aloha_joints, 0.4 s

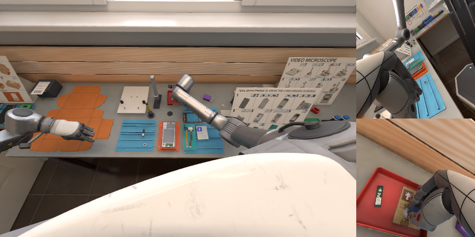R joints 24 17 -29 82 1 -78 63, 661 -231 31, -10 9 -99, 87 -48 -13, 4, tips 17 38 134, 25 58 135, 6 59 133, -11 39 68. L joints 45 74 -82 88 -32 63 59, 450 301 162, -9 -30 -95, 30 90 -31, 0, tips 23 -48 87, 19 -52 134, 6 -47 80, -11 -44 71. Torso joints 826. Base. Head -18 60. Camera 116 -18 744, 47 -16 -87, -31 -95 0
[0.785, 1.297, -1.439, 1.545, -0.557, 1.095, 1.027, 0.00, 0.023, -0.048, 0.087, 0.019, -0.052, 0.134, 0.006, -0.047, 0.080, -0.011, -0.044, 0.071, 0.413, 0.299, -0.501, 1.434, 0.023, -1.363, 1.098, 0.04, 0.017, 0.038, 0.134, 0.025, 0.058, 0.135, 0.006, 0.059, 0.133, -0.011, 0.039, 0.068, 0.826, 0.000, 0.000, 0.000, -0.315, 1.046]

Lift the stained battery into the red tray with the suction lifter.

[0.787, 1.296, -1.440, 1.544, -0.557, 1.096, 1.030, 0.00, 0.023, -0.048, 0.087, 0.018, -0.052, 0.135, 0.006, -0.047, 0.080, -0.011, -0.044, 0.071, 0.552, 0.291, -0.411, 1.240, 0.314, -1.473, 0.954, 0.00, 0.020, 0.057, 0.127, 0.023, 0.050, 0.131, 0.006, 0.054, 0.131, -0.011, 0.037, 0.070, 0.825, 0.000, 0.000, 0.000, -0.313, 1.046]
